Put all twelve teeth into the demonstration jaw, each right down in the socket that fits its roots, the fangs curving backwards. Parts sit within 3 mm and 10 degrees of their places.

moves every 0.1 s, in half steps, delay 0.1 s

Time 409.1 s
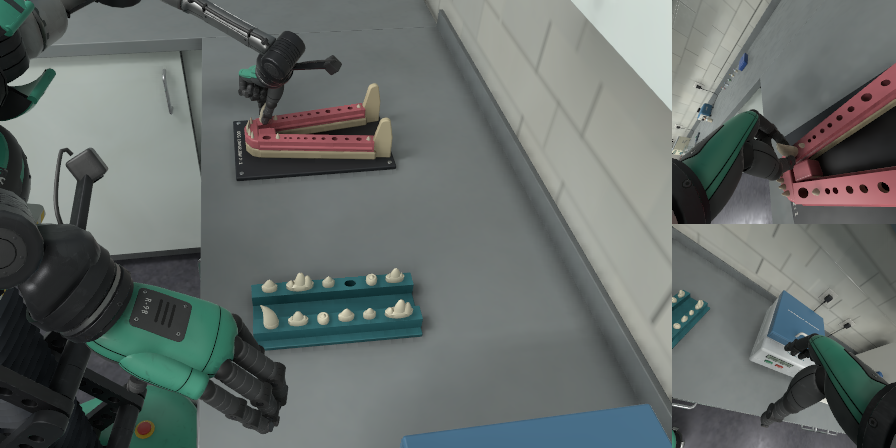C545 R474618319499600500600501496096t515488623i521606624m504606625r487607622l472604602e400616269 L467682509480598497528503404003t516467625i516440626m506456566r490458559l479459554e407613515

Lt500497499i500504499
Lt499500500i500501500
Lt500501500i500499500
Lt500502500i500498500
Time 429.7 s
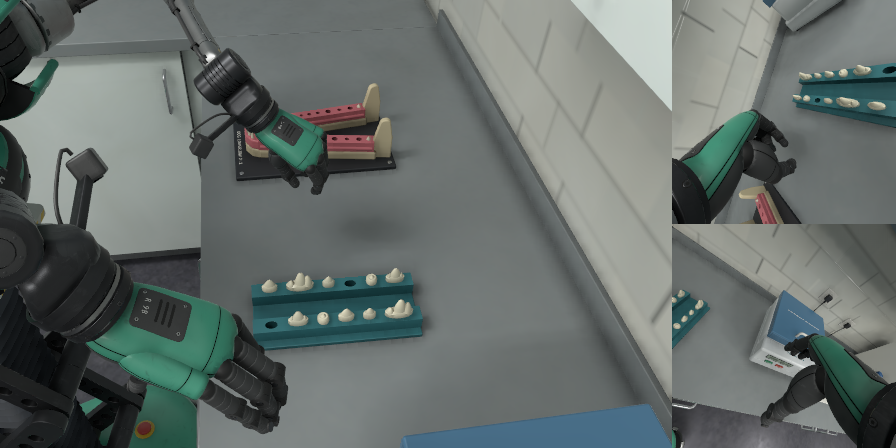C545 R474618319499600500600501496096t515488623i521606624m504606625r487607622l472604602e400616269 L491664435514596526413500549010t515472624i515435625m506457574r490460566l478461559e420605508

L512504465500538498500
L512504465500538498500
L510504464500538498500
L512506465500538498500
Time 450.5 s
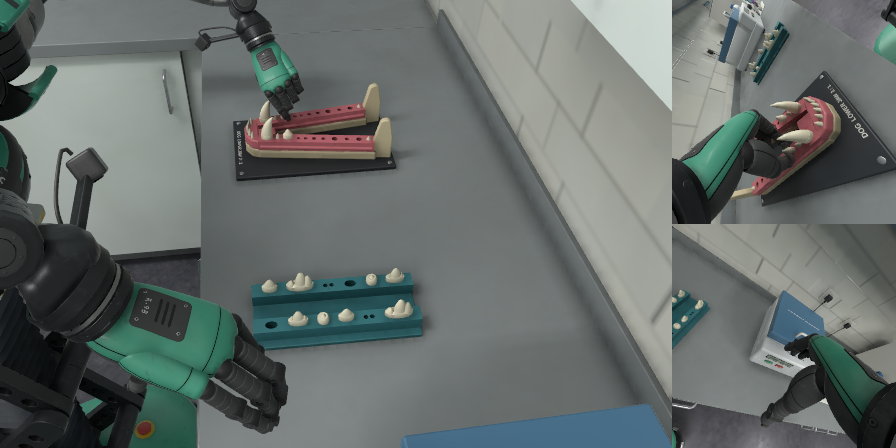C545 R474618319499600500600501496096t515488623i521606624m504606625r487607622l472604602e400616269 L478683512533594509472501596000t515464625i516442625m507456566r490459560l479460554e380613521

Lt500498500i500502500r500499500l500500499
Lt500501500i500499500r500501500l500500501
Lt500501500i500499500r500501500l500500501
Lt500502499i500498499
Lt500502500i499497500
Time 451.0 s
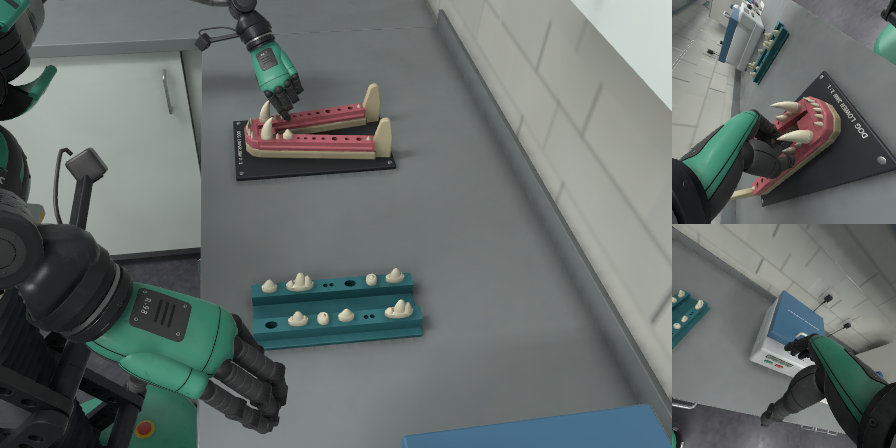C545 R474618319499600500600501496096t515488623i521606624m504606625r487607622l472604602e400616269 L478683512533594509472501596002t515466625i516440626m507456566r490460560l478460554e380613521

L500498500t500506500i499495500m500500501r500500501
L500486500t500505500m500500504r500500503l501501502
L500472496m500500505r500500504l501501504
L499450480m499500505r500500504
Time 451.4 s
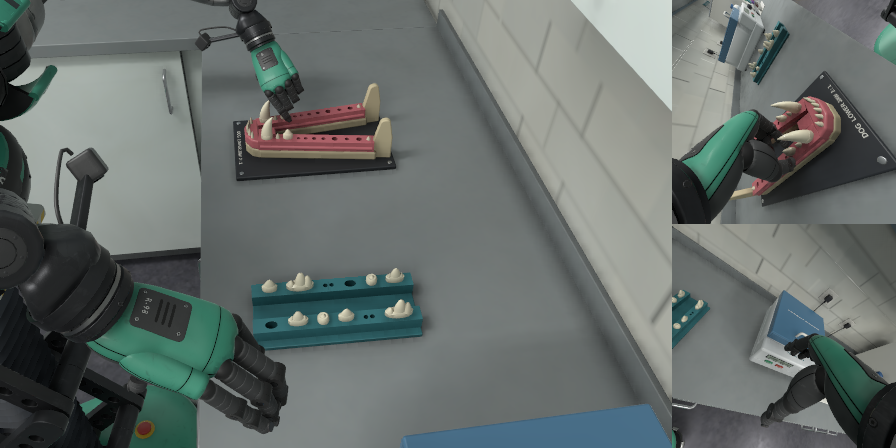C545 R474618319499600500600501496096t515488623i521606624m504606625r487607622l472604602e400616269 L478682512533594509472501596009t515470625i515436626m507456568r490460561l478460555e380613521

L498436460500502500500m499501503r500500503
L497436430m500500502l500500502
L499450404500504500500m500500502r500500502
L499466390500506500500
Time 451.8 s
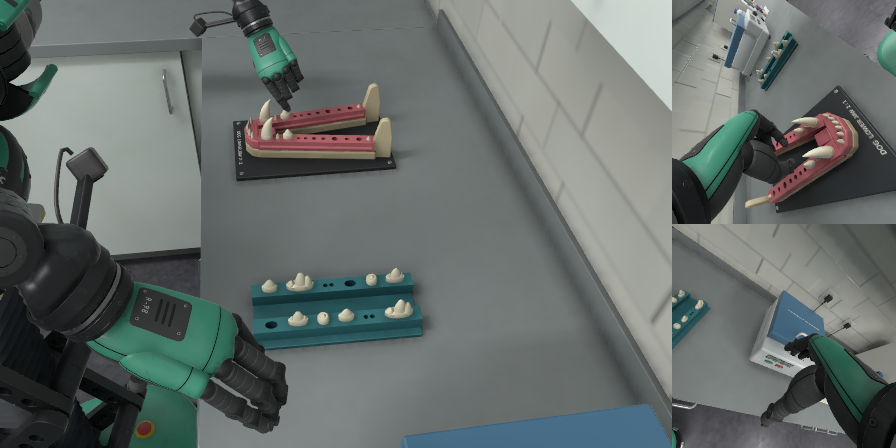C545 R474618319499600500600501496096t515488623i521606624m504606625r487607622l472604602e400616269 L478670505533594509473501596010t515471624i515435626m506457572r490460565l479461559e376612521

L500478386500506500500
L500484384500506500500
L500490382500506500500
L498494384498506500500
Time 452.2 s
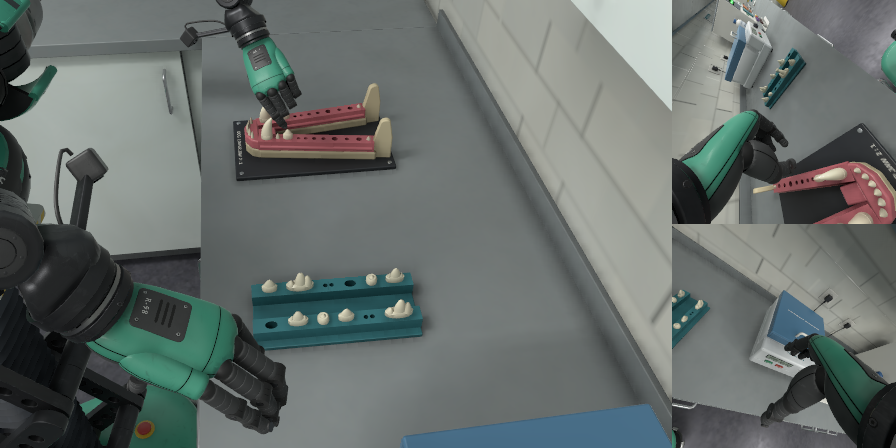C545 R474618319499600500600501496096t515488623i521606624m504606625r487607622l472604602e400616269 L478665481534594508476500597010t515471624i515435626m506457574r490460566l479461560e379611521

L500496382498506500500
L500498382500506500500
L500500382500506500500
L500502384500506500500e573492486
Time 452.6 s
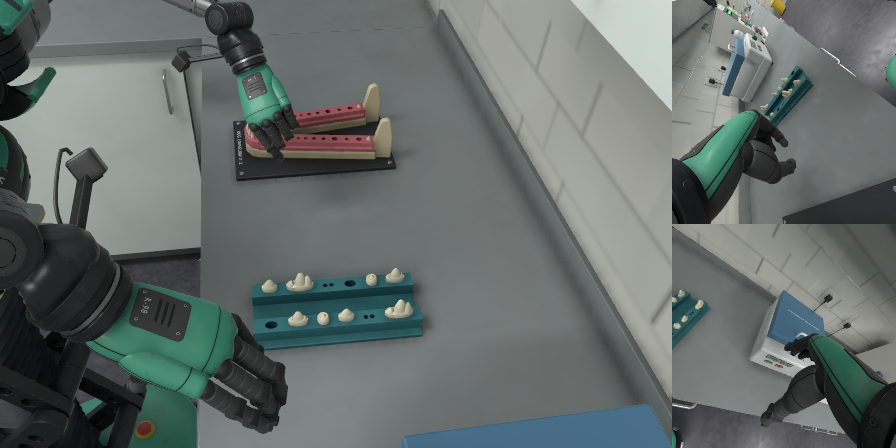C545 R474618319499600500600501496096t515488623i521606624m504606625r487607622l472604602e400616269 L478664457534594507480500598010t515471624i515435626m506457574r490460566l479461560e388611521

L498504384500506500500e581488480
L498508384500506500500e585484472
L498514386500504500500
L500516384498504500500
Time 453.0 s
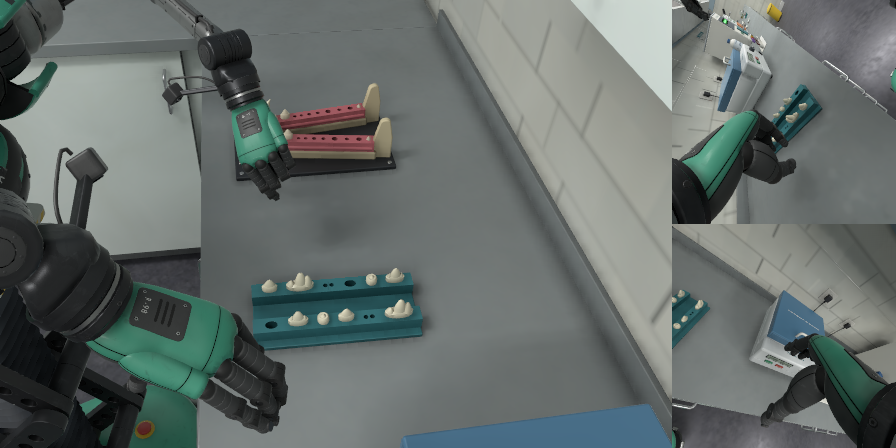C545 R474619319499600500600501496096t515488623i521606624m504606625r487607622l472604602e400616269 L478666433534594506485499599010t515471624i515435626m506457574r490460566l479461560e405609516

L500526388498506500500
L499538404
L500546424
L500544454
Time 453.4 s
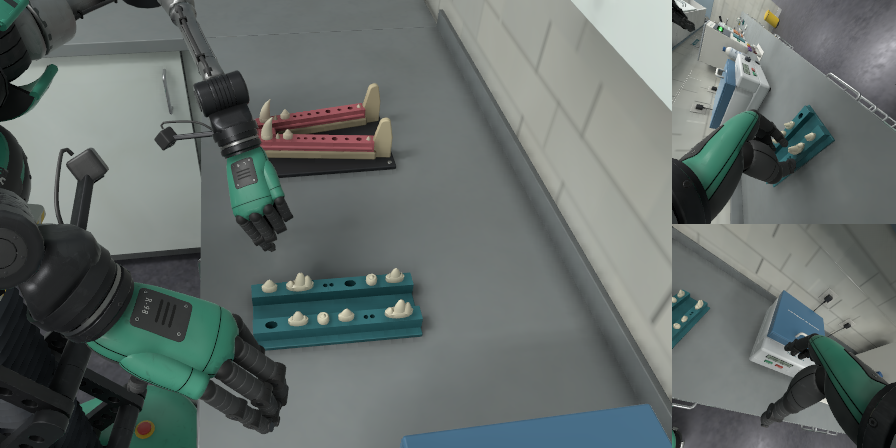C545 R474618319499600500600501496096t515488623i521606624m504606625r487607622l472604602e400616269 L478671410533594505488499599010t515471624i515435626m506457574r490460566l479461560e423609506

L501536480
L500522496
L498508500500502500500
L500500500
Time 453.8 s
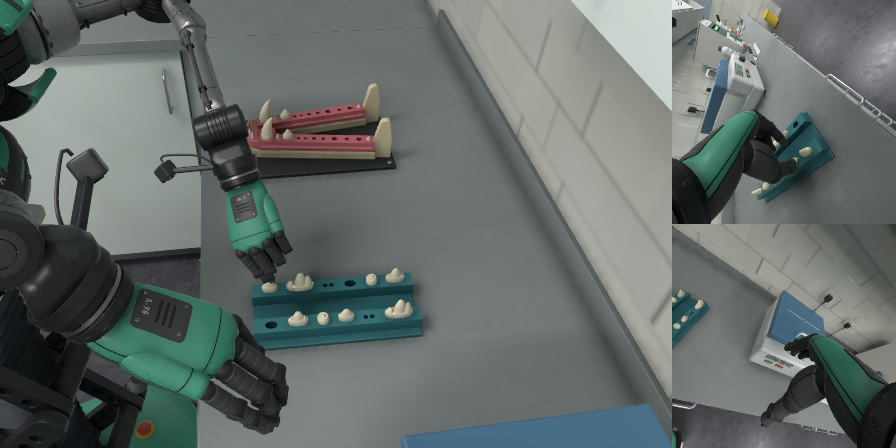C545 R474618319499600500600501496096t515488623i521606624m504606625r487607622l472604602e400616269 L478678404534594504488500599010t515471624i515435626m506457574r490460566l479461560e429612501

hold
hold
hold
hold
L500506502
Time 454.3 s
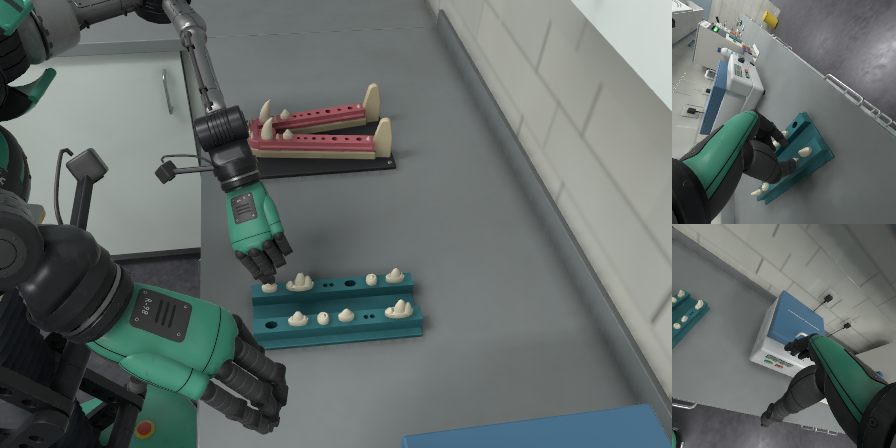C545 R474618319499600500600501496096t515488623i521606624m504606625r487607622l472604602e400616269 L478678404534594504489500599010t515471624i515435626m506457574r490460566l479461560e429612501

L500516500500498498500
L500526500
L500532500
L500534500
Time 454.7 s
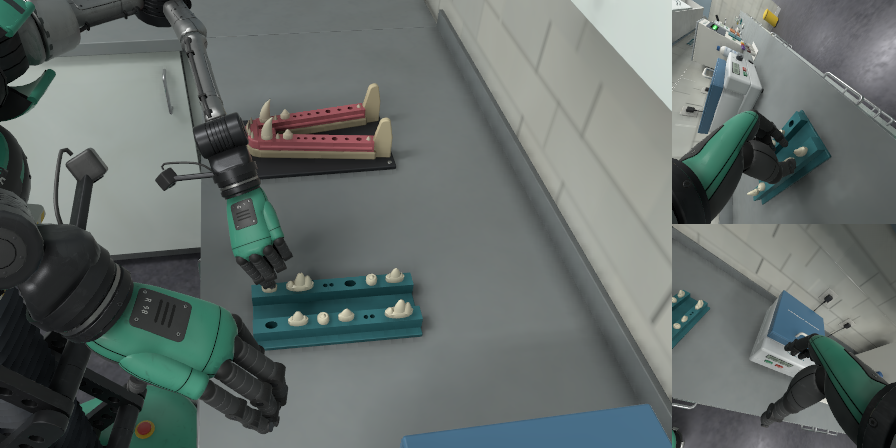C545 R474618319499600500600501496096t515488623i521606624m504606625r487607622l472604602e400616269 L478682404534594504488500599010t515471624i515435626m506457574r490460566l479461560e429614501

L498530500
L498522500498500500500e502504496
L500514500
hold
